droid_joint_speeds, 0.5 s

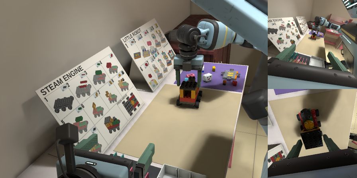R joints 117 56 -74 111 -90 102 -44, 487 -283 103, -1 -1 -100, -99 -17 1, 73. L joints 41 66 21 116 138 -75 132, 415 306 266, 18 -96 -24, -98 -19 0, 110. Torso joints 298. Base. Camera 182 586 577, 49 -73 -47, -85 -51 -10

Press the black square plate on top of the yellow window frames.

[0.26, 0.21, 0.15, 0.50, 0.13, 0.05, 0.29, 0.00, 0.00, 0.00, 0.00, 0.00, 0.00, 0.00, 0.00, 0.00, 0.001, 0.000, 0.000, 0.000]
